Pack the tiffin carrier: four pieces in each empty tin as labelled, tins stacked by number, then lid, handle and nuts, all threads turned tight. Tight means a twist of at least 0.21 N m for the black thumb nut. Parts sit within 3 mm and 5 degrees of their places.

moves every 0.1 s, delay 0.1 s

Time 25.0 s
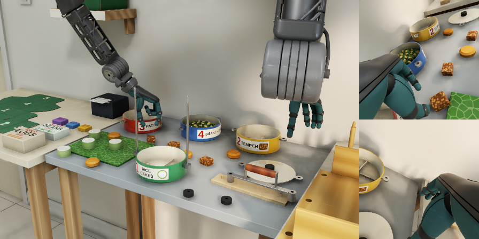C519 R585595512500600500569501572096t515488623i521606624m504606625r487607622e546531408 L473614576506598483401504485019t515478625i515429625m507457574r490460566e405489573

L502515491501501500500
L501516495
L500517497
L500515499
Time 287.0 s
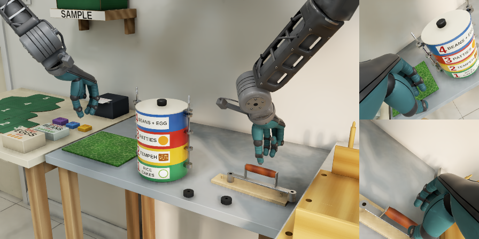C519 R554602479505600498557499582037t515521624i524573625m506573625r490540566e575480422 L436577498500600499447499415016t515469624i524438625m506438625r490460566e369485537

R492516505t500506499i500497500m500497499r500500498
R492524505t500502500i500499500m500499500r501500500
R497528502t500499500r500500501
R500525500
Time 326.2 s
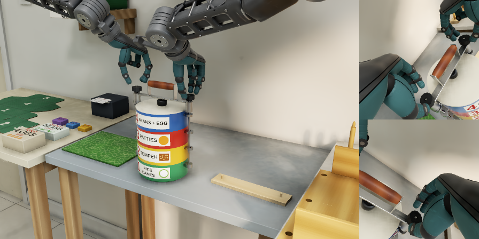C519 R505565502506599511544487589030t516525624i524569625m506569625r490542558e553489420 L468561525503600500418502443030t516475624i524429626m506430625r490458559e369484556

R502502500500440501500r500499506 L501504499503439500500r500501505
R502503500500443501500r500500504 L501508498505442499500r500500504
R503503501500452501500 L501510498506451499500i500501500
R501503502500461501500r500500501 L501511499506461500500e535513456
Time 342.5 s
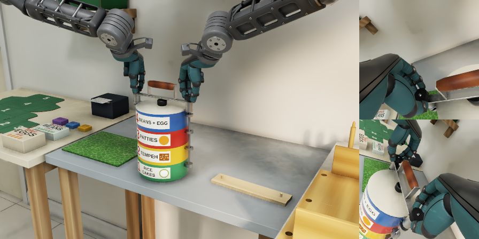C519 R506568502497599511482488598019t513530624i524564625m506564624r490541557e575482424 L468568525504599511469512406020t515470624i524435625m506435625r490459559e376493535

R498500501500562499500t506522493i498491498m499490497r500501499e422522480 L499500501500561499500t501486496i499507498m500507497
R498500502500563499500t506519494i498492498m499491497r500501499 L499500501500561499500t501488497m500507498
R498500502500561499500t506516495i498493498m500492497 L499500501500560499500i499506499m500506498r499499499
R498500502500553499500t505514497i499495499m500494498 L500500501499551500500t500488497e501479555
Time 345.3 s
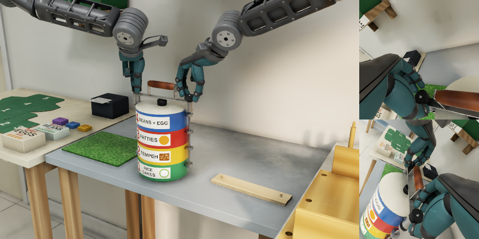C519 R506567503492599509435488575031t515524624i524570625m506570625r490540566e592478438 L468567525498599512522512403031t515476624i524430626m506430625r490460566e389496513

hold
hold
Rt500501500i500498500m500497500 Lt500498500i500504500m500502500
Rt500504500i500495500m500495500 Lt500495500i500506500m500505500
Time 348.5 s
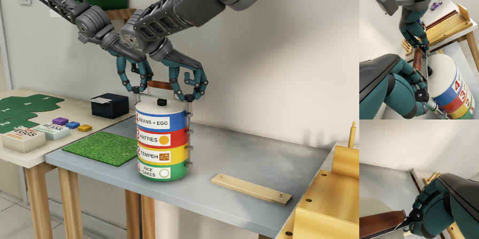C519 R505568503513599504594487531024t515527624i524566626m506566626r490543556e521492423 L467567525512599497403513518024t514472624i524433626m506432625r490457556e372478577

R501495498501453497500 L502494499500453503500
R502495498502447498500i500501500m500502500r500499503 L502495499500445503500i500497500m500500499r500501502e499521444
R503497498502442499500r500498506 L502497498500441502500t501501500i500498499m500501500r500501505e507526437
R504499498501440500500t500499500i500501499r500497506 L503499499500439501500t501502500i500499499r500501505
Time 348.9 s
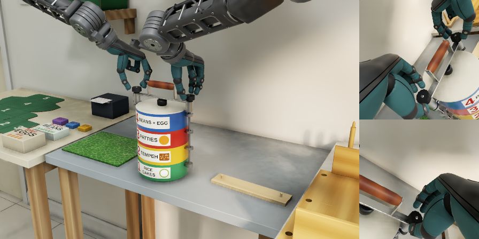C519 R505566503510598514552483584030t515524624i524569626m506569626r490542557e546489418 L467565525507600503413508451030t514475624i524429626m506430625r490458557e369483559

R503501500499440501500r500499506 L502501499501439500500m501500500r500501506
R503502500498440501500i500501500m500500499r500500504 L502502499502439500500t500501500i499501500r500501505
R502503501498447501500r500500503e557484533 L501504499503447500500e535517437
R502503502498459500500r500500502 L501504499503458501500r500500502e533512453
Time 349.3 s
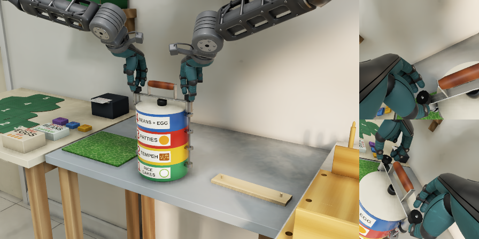C519 R506566503496599515471484594031t515524624i524570625m506570625r490540565e578480425 L468566525503600508480508402031t515476624i524430625m506430625r490459564e377493530

R501503503498467500500 L501504500503466501500
R500504502497470500500e527499535 L501504499502469501500
R501503502498478500500e518500526 L502503499502478501500
R500501502499490500500 L501502500501490501500
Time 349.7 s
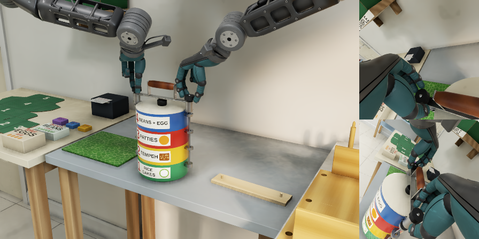C519 R506568503491599509431487571031t515524624i524570625m506570625r490540566e593478439 L468567525497599511528512405031t515476624i523430625m507430625r490459566e389496513

L499501500
hold
Rt500502500i500498500m500498500 Lt500498500i500502500m500502500
Rt500504500i500495500m500496500 Lt500495500i500505500m500504500
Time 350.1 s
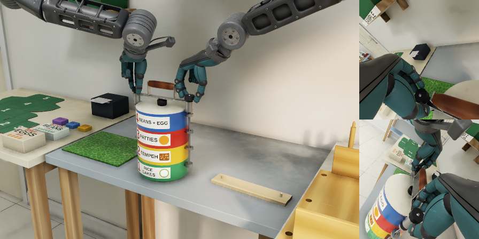C519 R506568503490599508428487568031t515524624i524570625m506570625r490540566e595478442 L468568525496599512532513406031t515476624i523430625m507430625r490459566e392497510

Rm500496500
Rt500504500i500496500m500496500 Lt500496500i500504500m500504500
Rt500501500i500499500m500499500 Lt501491498i500504499m500503499
Rt501516495i499492497m500493497r500500498 Lt502477492i499511496m499510496r500500497
Rt503529489i498485495m499487494r500500497 Lt503467486i498516494m499514493
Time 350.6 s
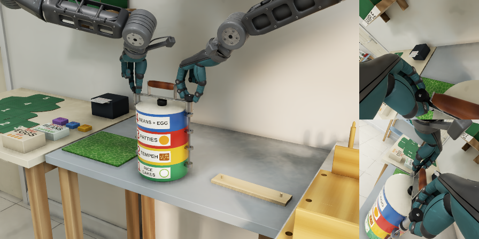C519 R506568503490599508428487568023t515527624i524566626m506566625r490540566e595478442 L468568525496599512531512406022t515472624i524434625m507434625r490459565e392497510

R500500500500509500500t503531487i497484494m499486493r500500497e493501490 L500499500500509500500t503472488i498514495m499512494r500500497
R499500500500522500500t503530488i497483494m500486494r500500497e483503478 L500499501500522499500t504473489i498515495m500513495r500500497
R498499500501531500500t503528489r500500497e475505472 L498499501500531500500t503478492i498514496m500511496
R499499500501535500500t503526490i498485495m500487495r500500497 L499499500500535500500t502485496i498511497m500508498r500499497
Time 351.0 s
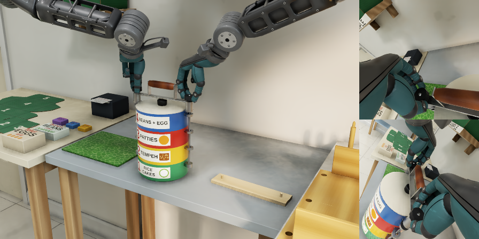C519 R506568503492599509443488581019t514530623i524564625m506564624r490540562e592479438 L468568525499599512512512401019t515469623i524434625m506436624r490459561e389497514

R498500500501544500500t504524491i498487496m499489496r500500497 L499500500500545500500t502486496i498510497m500507498r500499497
R498500501500554500500t504521493i498489497m499490496r500501497e442518469 L499500501500555499500t501487497i498509498m500506498
R497499501501560500500t504519494i498490497m499491497 L498500501500560499500t501488497i499508498r500499497
R498499502501562499500t505517495i498491498m500492497r500501498 L499500501500561499500t501488497i499507498m500505498
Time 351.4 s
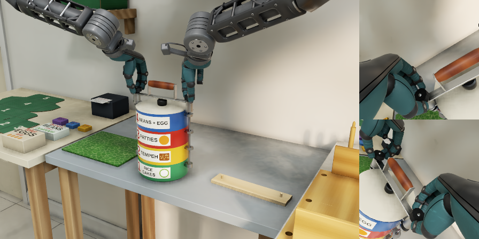C519 R505568503501599512516488598019t513529624i525564625m506564625r490541558e567485422 L468568525508599510438513422021t515471624i524435625m506436625r490458557e373490542

R498500502500562499500t505516496i498492498m500493498r500501498e417522491 L499500501500561500500r500499498e486474573
R498500502500560500500t504514496i498493498m500494498r500501499 L499500501499559500500
R499500502500551499500t504513497i498494498r500502499 L500500501499550500500t501487496i499509498m500506498
R499500501500542499500t504512497i499495498m500496498 L500500501499541499500t501484495i498510497m500507497
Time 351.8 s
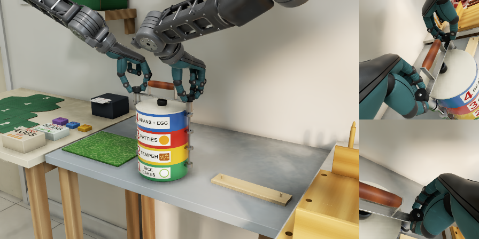C519 R505568503509599508579488560020t514529624i524564625m506564625r490542556e542491420 L467568526513599502402513485021t516471624i524434625m506435625r490457555e369482564

R499500501500536500500t503511497 L501500500499536499500i498511497
R499500501500527500500t503512497 L501500500499528500500
R499500501499514500500t502515496i498492498m500494498 Lt501484495m500508497
Rt503518494i498491497m500492497 L500500499500504500500
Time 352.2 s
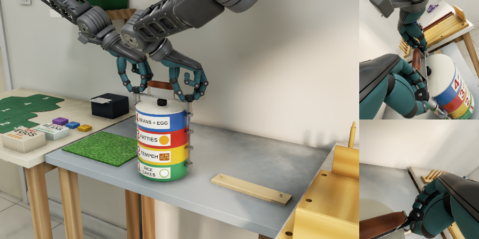C519 R505568503512599502597487520021t515529624i524565625m506565625r490544555e521493424 L468568526513599496405513529020t516470624i524434625m506435625r490457555e374478579

Rt504519494i498490497
Rt504518494
R500500500500498500500t502509498i499495499m500496499 L500500499500498500500t500491498i499506499m500504499
R500500500500495500500t499500500i500501500m499500500 L500499499500495500500t499500500i500501500m500501500
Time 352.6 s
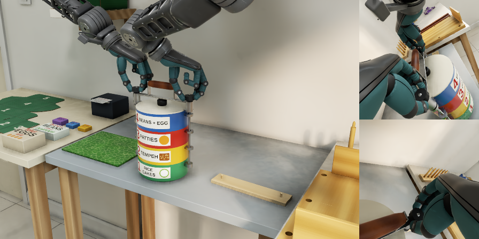C519 R505568503512599502597488519020t515530624i524565625m506565625r490544555e519493425 L467568526513599496406514530020t516470624i524434625m506435625r490457555e374478581

R500498500500486500500t500498500i500502500m500502500 L500498499500486501500t500502500i500498500m500498500
R500496500500472500500t500496500i500504500m500504500e540498490 L500497499500472502500t500504500i500496500m500496500e488506470
R501495499501461500500 L501495498500461503500
R502495499501453500500 L502494499500452502500
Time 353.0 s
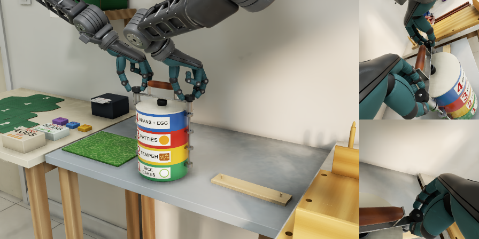C519 R505567503511599505588488545027t515526624i524568625m506568625r490544555e527493422 L467567525511599499401511503027t515474624i524431626m506431625r490457555e371479574

R502496498500446500500r500498504 L502495499500445502500r500501503e499521445
R502497498500441500500t500499500m500501500r500497506 L501497499500441502500t500501500r500502506e508525438
R503499499500440500500r500497507 L503498501500439501500m500499500r500502507
R502501500500440501500i500501500r500499506 L501501500501439500500t500501500r500501506
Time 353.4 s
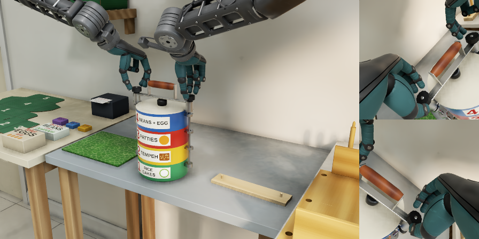C519 R505566503504599512531488594030t515525624i524569625m506569625r490541560e558487420 L468565525506600504426507433030t515475624i524430626m506431625r490459560e370486553

R502503500500440501500r500500504 L500503499502439500500r500501504
R503503501500448501500 L501504499503447500500r500500503e535518437
R503504502500458501500r500500501 L501504500504457501500e534513452
R500504502500465501500r500500501 L500504501504464501500e532509461
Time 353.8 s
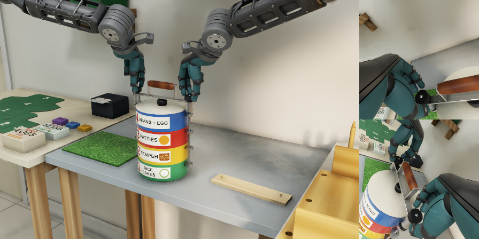C519 R506567503495599511455488589031t515524624i524570625m506570625r490540565e584479430 L468566525502600509497509400031t515476624i524430626m506430625r490460565e381494524

R501504502500470501500e526497533 L500504499503469501500e529506467
R501503501499482501500e515499521 L501503499501481501500
R500501501499493501500
hold
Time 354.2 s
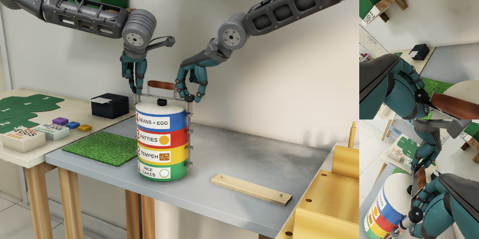C519 R506568503490599508428487568031t515524624i524570625m506570625r490540566e595478441 L468568525496599512532512406031t515476624i524430626m506430625r490459566e392497511

R499500501500500500500
Rt500504500i500495500m500495500 Lt500496500i500506499m500505500
hold
Ri500495500m500495500 Lt500496500i500505500m500505500
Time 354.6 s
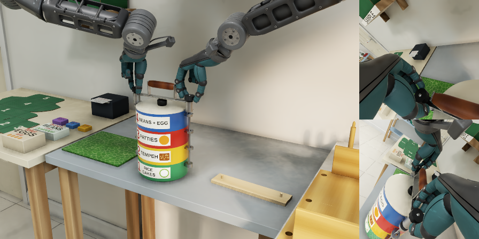C519 R506568503490599508428487568026t515526624i524568625m506567625r490540566e595478442 L468568525496599511531512406026t515474624i524433625m506432625r490459566e392497511

Rt500499500i500499500m501500500 Lt500499500i500501500m500500499
Rt501514496i499493498m500494497r500500498 Lt501485496i499507498m500506497r500500499
Rt503528490i498487495m499488494r500500497 Lt503472490i498513496m500512495r500500497
R500500500500503500500t504533487i498484494m499485493r500500497 L500500500500503500500t503469487i498515494m499514494
R500500500500514500500t503530488r500500497e488502483 L500499501501514500500t504471488i498517494m499514494r500500497
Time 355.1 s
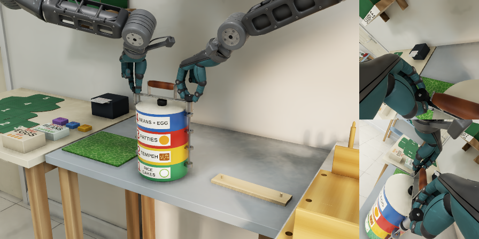C519 R506568503490599508428487568020t515530623i524564625m506564624r490540564e595478442 L468568525496599511531512406020t515470624i524435625m506435624r490459564e392497511

R499500500500526500500t503526490i497486495m500487495r500500497e479504475 L500499501501526500500t503480493i498513496m500510497r500500497
R498499500501532500500t502518494i497490497m500491497r500500497 L498500501500532500500t503484495i498512497m501508498
R499499501501538500500t503516495i498491498m500492497r500500497e463508469 L499500500500538499500t502486496i498510497m500507498r500499497
R498500501500549500500t503517495r500501497 L499500500500549499500t501487497i499509498m500506498
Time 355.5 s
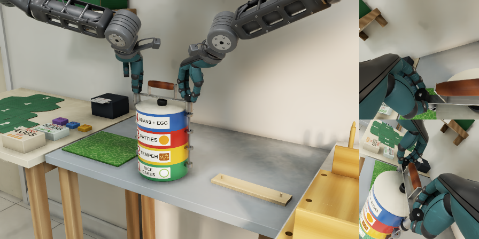C519 R506568503494599511457488589020t514530624i524564625m506564625r490541560e587479433 L468568525501599512495512401020t516470624i524434625m506436625r490459560e385496520

R498500501501558500500m500492497r500501497e437520471 L499500501500558500500t501488497r500499497
R497500501501562499500t503517495i498492498 L498500501500561500500t501489497i499508498m500505498
R498500501500562499500t504515496i499494498m500493498r500501499 L499500501500561500500t501491497i499507498m500504498r500499498
R498500502500562499500m500494498r500501499 L499500501499561500500t501490497e490473570
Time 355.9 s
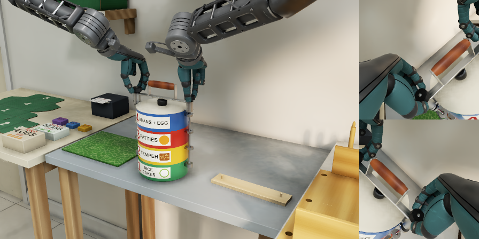C519 R505568503504599512536488593020t513529624i524564625m506564625r490542557e563486421 L468568525510599508424513436021t515471624i524434626m506435625r490458557e372489546

R498500501500557499500t504514496r500501499 L499500501499556500500t501488497i499508498m500506498r500499499
R498500502500547499500e436511510 L499500501499546499500t502483495i499510497m500508497
R499500501500538500500 L500500500499539499500t502481494i498512496m500509497
R499500501500534500500t504516495i498492497m499493497 L501500500499534500500t502482494
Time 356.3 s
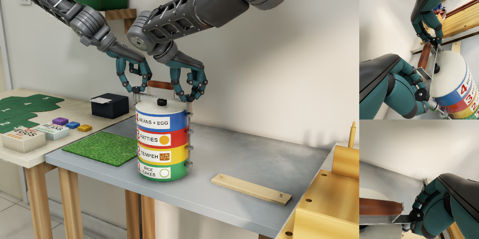C519 R505568503511599506589487543020t514529624i524564625m506564625r490543556e532492421 L467568526513599500401513504020t515470624i524434626m506435625r489457556e370480570

R499500501499522500500 L501500500499522500500t501488497i498509497m500506498
R499500500499509500500t503515496i498493498 Lt501489497i499508498m500505498
Rt503514496 L500500499500502500500
Rt503515496i499492498 Lt500487497i499509498
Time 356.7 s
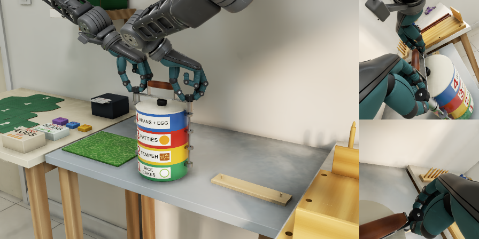C519 R505568504512599502597488519020t515529624i524565625m505564625r490543556e519493425 L467568526513599496406514530020t516471624i524434625m506436625r489457556e374477581

Lt500489497i499508498
hold
Lt501490497m500504499
R500500500500498500500t501508498i499495499m500496499 L500500499500498500500t500494499i499504499m500502500
R500500500500495500500t500501500i500499500m500499500 L500500499500495500500t500499500i500501500m500501500
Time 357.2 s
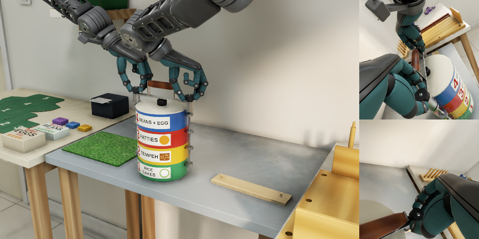C519 R505568504512599502597488519020t515529624i524565625m505564625r490543556e519493425 L467568526513599496406514530021t515471624i524434626m506436625r489457556e374477581

R500499500500486500500t500498500i500502500m500502500 L500499499500486500500t500502500i500498500m500498500
R500497500500472500500t500497500i500504500m500504500 L500497499500472502500t500503500i500496500m500496500e488506471
R501495499500462500500 L500495498500462503500t501503500i500496500
R502494499500454500500 L502494499500453503500m500498499
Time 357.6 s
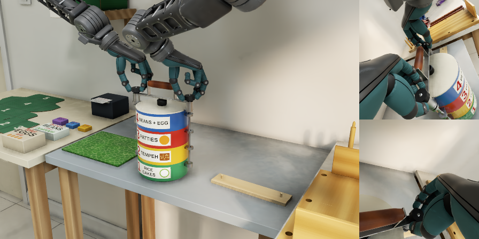C519 R505568504512599504591488539025t515527624i524568625m505567625r490543556e527493422 L467567525512599498401512510026t515473624i524432626m506433626r489457556e371479574

R502495499500446500500t500498500m500501500r500499504 L501495499499446502500t500502500r500501503
R502497498500442500500m501501500r500498506e585483504 L502497498500441501500m500499500r500502506e507525438
R503499499500441501500r500498507 L502498499500440501500r501503507
R503501500500440501500r500499505 L502500500501439501500r500501505
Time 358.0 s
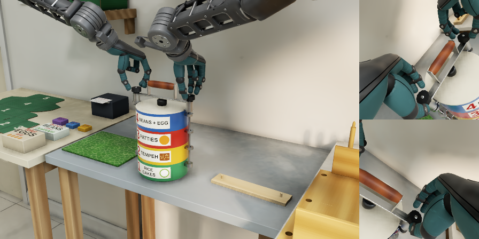C519 R505566503506599511541488590029t515525624i524569626m506569625r490541559e556488420 L467565525507600503420508441030t515476624i524430626m506431625r490458559e370486553

R502503500500440501500m500501500r500500504 L501503499502439500500r500500504
R503503501500447501500 L501504498503446500500e535518436
R503503503500458501500t500499501 L501504499503457501500r500500502
R501504503500465501500r500500501 L501504501503465501500
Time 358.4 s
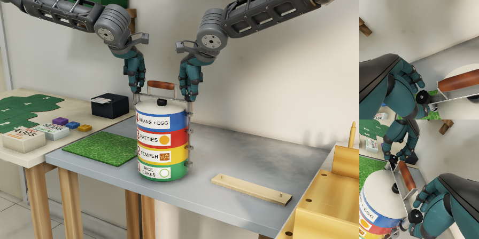C519 R506567503496599511462488592030t515524624i524569626m506570625r490541565e584480430 L468566525502600508490509401031t515476624i524430626m506430625r490459565e381494524

R500505502500469501500e527498535 L500504500503469501500
R501503502500480501500e517499524 L501503500502479501500
R500501501
R498500499499498501500
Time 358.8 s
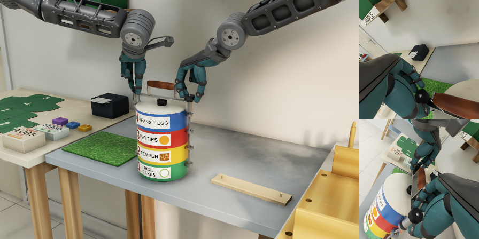C519 R506568504491599509428487568031t515523625i524569626m506570625r490541566e595478442 L468568525497599512532512406031t515476624i524430626m506430625r490459566e392497511

hold
R501500501
hold
hold
